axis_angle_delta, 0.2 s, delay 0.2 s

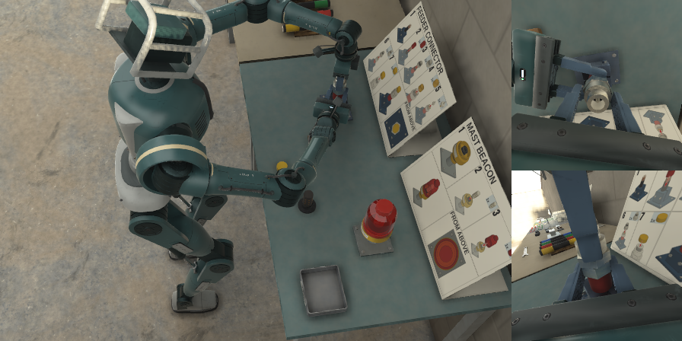R 584 173 96, 43 90 -9, 90 -43 2, 38. L 586 176 139, 0 1 -100, 38 93 1, 47. Base. Camera 156 -1032 1564, 7 54 -84, 99 -13 -1

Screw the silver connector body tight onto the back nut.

right position: -0.1 0.0 0.0; rotation: -0.19 -0.54 0.82 0.2; gripper: 2.6
left position: 0.0 0.0 0.0; rotation: -0.01 -0.01 1.00 48.7
